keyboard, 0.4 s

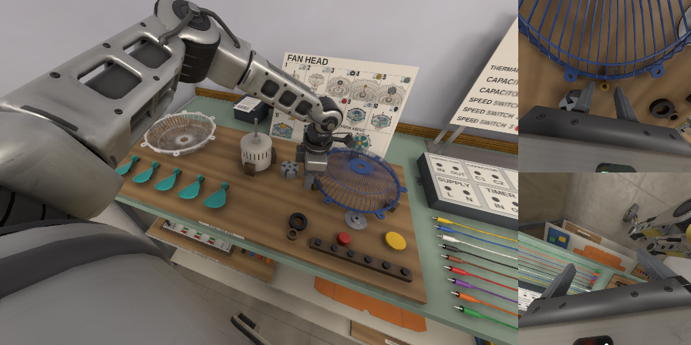R 398 218 -133, 0 100 0, -96 0 -29, 110. L 140 429 375, 0 100 0, -12 0 -99, 36. Base. Head 32 47. Camera 476, 0 73 68, 100 0 0

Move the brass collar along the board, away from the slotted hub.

L> f11
